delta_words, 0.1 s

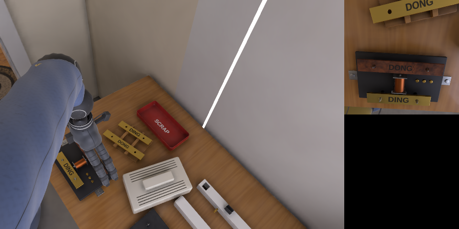R -156 726 351, 0 100 1, 67 1 -75, 152, tips 0 -119 156, 15 118 160, -15 118 160. Base. Camera 784, 13 80 59, 99 -15 0

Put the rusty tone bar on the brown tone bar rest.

R left 1 down 8 away 1t500504504i500496502m500496502 B500500500
